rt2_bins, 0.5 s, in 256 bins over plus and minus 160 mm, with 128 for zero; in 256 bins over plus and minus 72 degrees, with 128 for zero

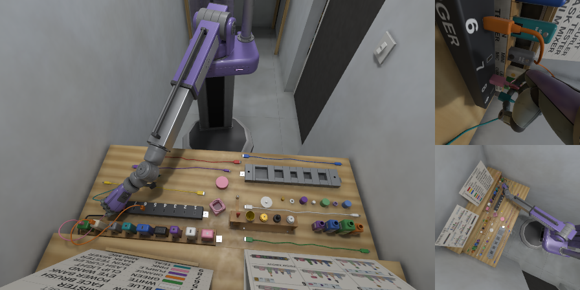R 721 -499 64, -21 -84 -49, 97 -25 0, 0, tips 18 34 104, 18 61 105, 7 33 70, -8 29 64, -17 31 57. Base. Camera 1033 -67 891, -55 3 -83, 9 100 -2

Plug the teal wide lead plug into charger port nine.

0 129 128 121 128 126 130 255 128 128 128 128 128 128 128 128 128 128 128 128 128 128 128 128 128 128
